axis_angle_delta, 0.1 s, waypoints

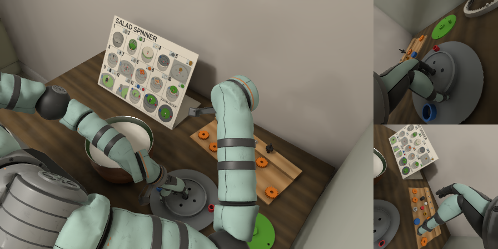R 481 -255 303, 0 0 -100, 87 50 0, 81, tips 13 -10 103, 18 89 104, 3 90 105. L 360 -198 21, -4 3 -100, -77 64 5, 33, tips 13 -7 105, 13 -68 105, 5 -37 60. Base. Camera -2 -508 878, 54 41 -74, 62 -78 3

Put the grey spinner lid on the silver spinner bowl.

right position: 0.0 0.0 0.0
left position: 0.0 0.0 0.0; rotation: 0.66 0.68 0.31 0.1; gripper: 1.8; thumb: 0.1 -1.4 -0.1; index: 0.1 1.4 -0.2; middle: 0.0 0.0 -0.3
base: -0.1 0.0 0.0
